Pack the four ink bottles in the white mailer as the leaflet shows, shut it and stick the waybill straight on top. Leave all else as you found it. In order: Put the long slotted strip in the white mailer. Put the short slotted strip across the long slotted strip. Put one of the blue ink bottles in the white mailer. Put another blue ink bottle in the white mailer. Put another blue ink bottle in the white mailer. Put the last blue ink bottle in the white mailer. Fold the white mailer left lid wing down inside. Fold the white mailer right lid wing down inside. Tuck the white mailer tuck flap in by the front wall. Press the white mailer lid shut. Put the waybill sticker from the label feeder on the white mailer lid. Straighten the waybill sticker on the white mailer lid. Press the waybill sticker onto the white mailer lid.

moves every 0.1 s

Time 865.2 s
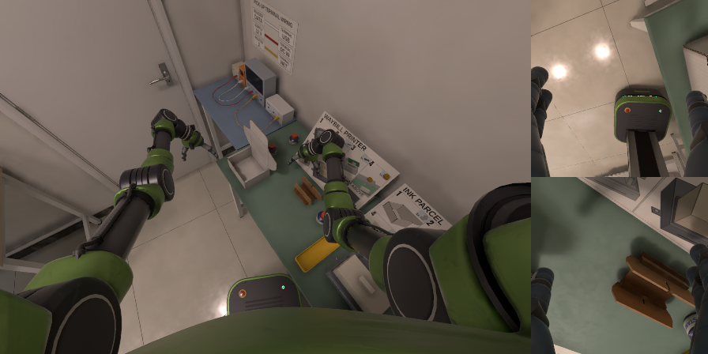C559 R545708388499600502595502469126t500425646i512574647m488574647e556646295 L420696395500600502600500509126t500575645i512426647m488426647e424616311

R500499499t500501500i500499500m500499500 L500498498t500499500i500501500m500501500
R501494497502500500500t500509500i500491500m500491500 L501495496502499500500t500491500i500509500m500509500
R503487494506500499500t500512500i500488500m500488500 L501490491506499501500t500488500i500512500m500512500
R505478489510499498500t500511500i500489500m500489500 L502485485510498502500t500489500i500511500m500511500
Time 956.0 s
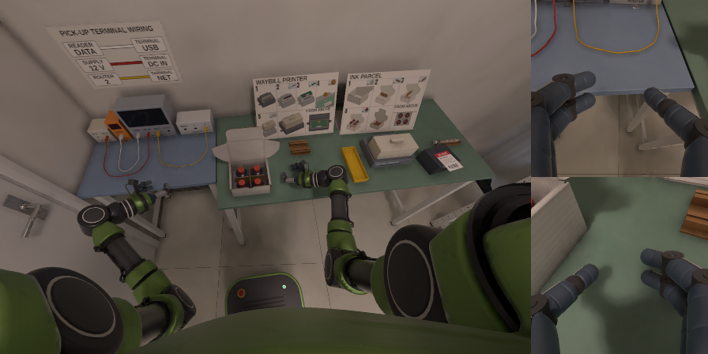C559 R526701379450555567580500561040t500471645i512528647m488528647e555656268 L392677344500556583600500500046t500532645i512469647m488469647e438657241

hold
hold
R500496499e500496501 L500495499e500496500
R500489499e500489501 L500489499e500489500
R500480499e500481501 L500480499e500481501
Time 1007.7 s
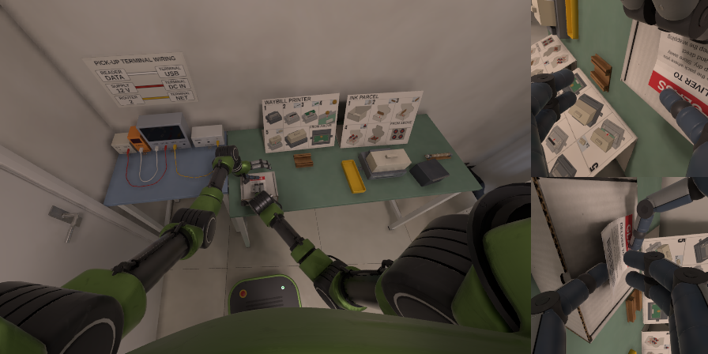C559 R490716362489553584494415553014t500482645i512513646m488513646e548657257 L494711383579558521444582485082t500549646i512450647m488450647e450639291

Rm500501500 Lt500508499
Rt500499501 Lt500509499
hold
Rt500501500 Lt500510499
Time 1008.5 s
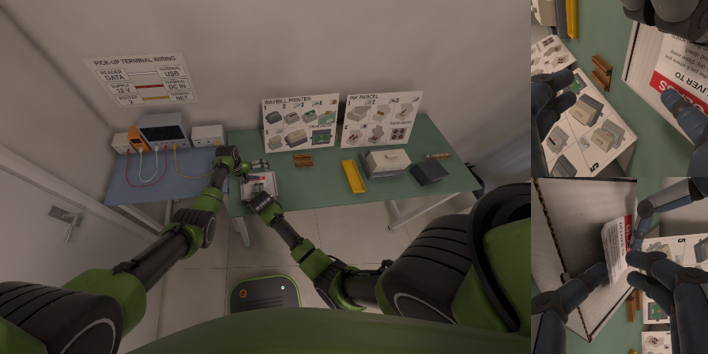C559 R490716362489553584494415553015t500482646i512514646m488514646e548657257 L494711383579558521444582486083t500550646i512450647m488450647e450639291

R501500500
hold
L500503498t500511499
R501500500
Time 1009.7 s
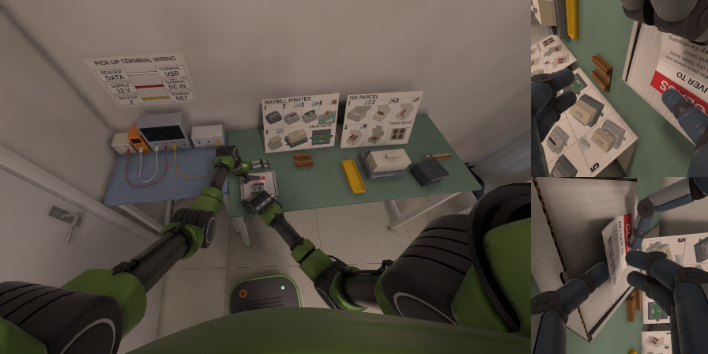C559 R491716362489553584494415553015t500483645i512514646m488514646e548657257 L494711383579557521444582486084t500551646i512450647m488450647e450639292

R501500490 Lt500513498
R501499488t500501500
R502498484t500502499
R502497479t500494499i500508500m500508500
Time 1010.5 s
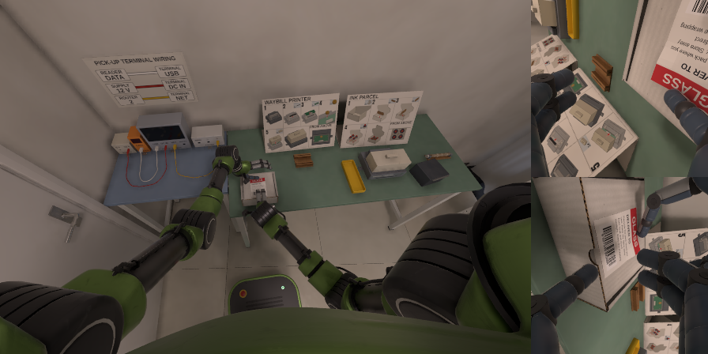C559 R493713349489553584494415553039t500470645i512525646m488526647e556657248 L494710382579558522444582486086t500553645i512450647m488450647e450640290

R533474493t500480500i500522500m500522500 L503504472
R540470508t500475500i500526500m500526500 L503504469
R544468516t500481500i500521500m500521500 L504504469t500510499
R544469518 L503504469
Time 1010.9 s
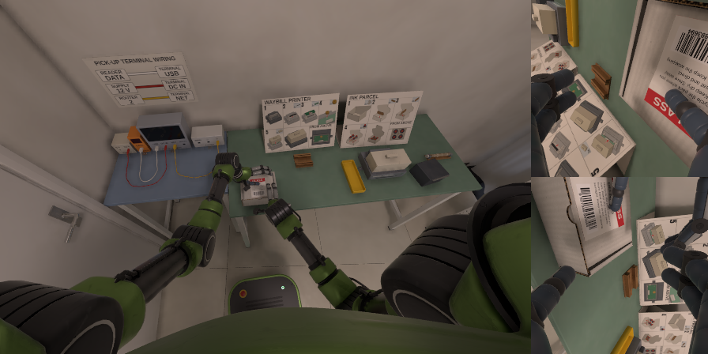C559 R506704350489553584494415553091t500445646i512552647m488552647e560656241 L495710373579558522444582486087t500554645i512450647m488450647e449646280

R544469518501500499500 L503504470
R542470517 L503501472t500508500
R538473516 L503493476
R532477513500500500500 L500484480499499499500t500515498i500492500m500492500
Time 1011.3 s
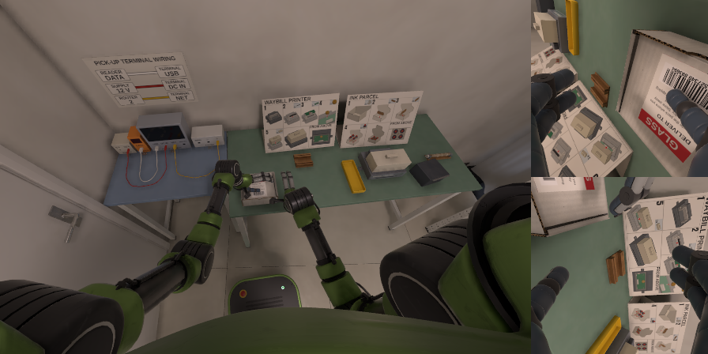C559 R521693356489553584493415553100t500441645i512557647m488557647e558656238 L496710364579558522444582486090t500557646i512450647m488450647e448651270

R525482510 L495475486499497499500t500513498
R517487506 L485471490499493499500t500501500
L472473491500488499500t500494501
L461477490500483499500t500492502
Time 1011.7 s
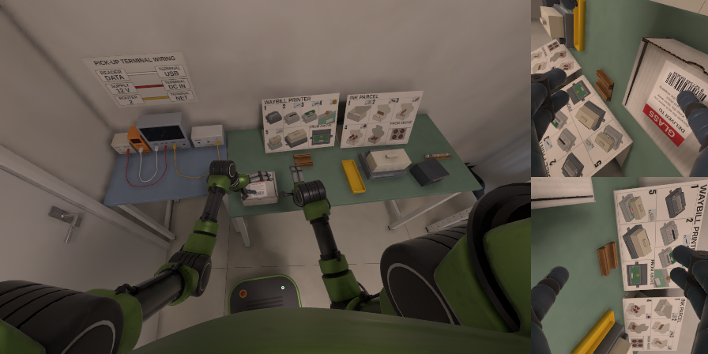C559 R528688359488553584493415553100t500441645i512557647m488558647e556656238 L492701360577558527446582481105t500564645i512442647m488443647e446653263

L455480490500480500500t500495501
L453480491500479500500
L453480491500478500500
L455481491500479500500
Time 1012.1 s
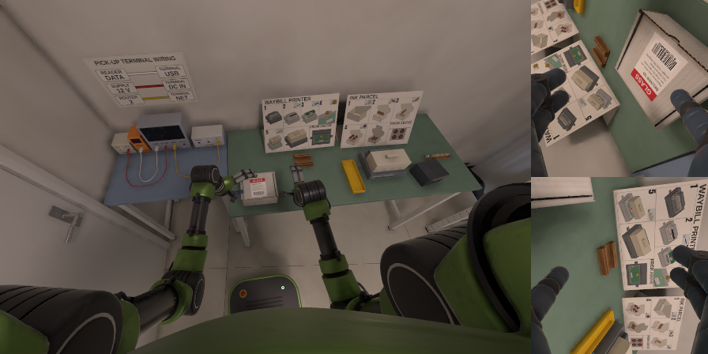C559 R529688359489553584493415553100t500441645i512557647m488558647e556656239 L475694358568558546452582468100t500560646i512442647m488442647e443656252

L460483492500481500500
L466486493500484500500
L474489495500488500500
L482492496500492500500
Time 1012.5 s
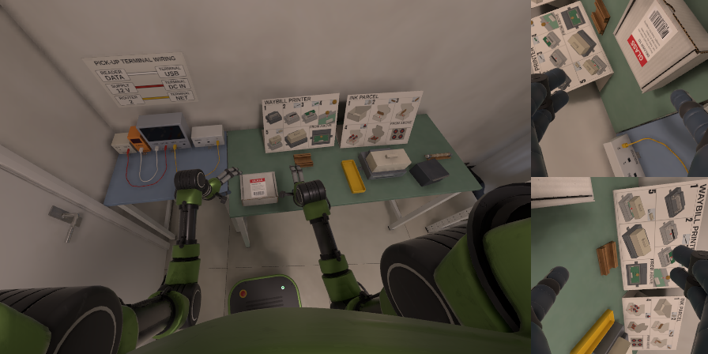C559 R529688359489553584493415553100t500441645i512557647m488558647e556656239 L462689356557558559460582458100t500560646i512442647m488442647e442656245

hold
hold
hold
hold
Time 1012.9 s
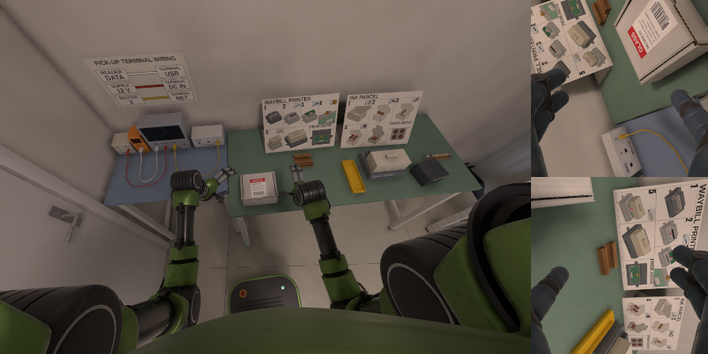C559 R529688359489553584493415553100t500441645i512557647m488558647e556656239 L460688355555558561461582457100t500560646i512442647m488442647e442657244

hold
hold
hold
hold
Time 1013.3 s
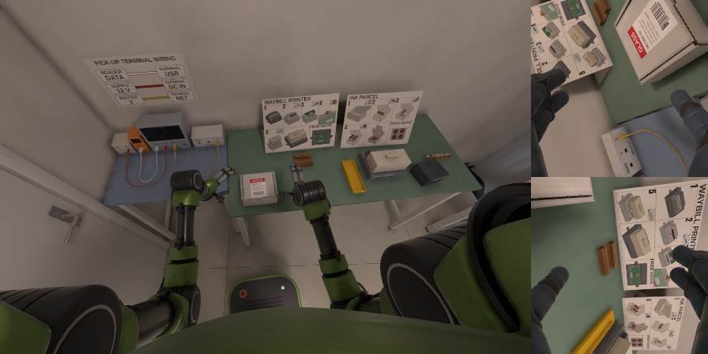C559 R529688359489553584493415553100t500441645i512557647m488558647e556656239 L460688355555558561461582457100t500560646i512442647m488442647e442657244

hold
hold
hold
hold
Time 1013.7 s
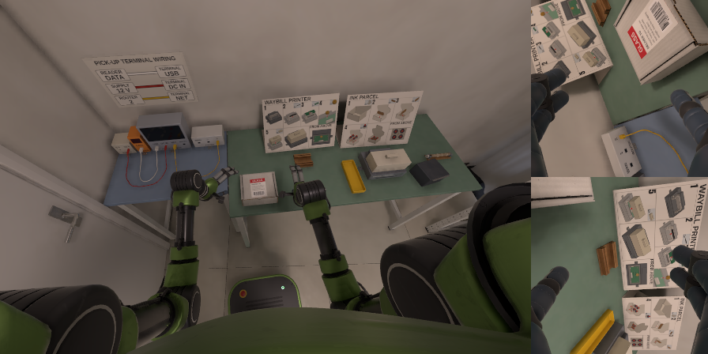C559 R529688359489553584493415553100t500441645i512557647m488558647e556656239 L460688355555558561461582457100t500560646i512442647m488442647e442657244

done
